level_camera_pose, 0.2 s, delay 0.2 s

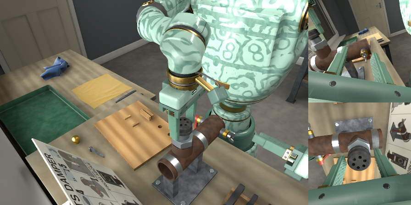R 47 368 379, 0 100 0, -62 0 -78, 56. L 246 434 389, -71 0 70, 58 55 59, 47. Base. Camera 609, -3 62 79, 100 5 0
R512592345500600500438500422056 L562608347429500570558555559047 B500500500

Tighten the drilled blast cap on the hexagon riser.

R512592345500600500524500403056 L562608347429499570558555559047
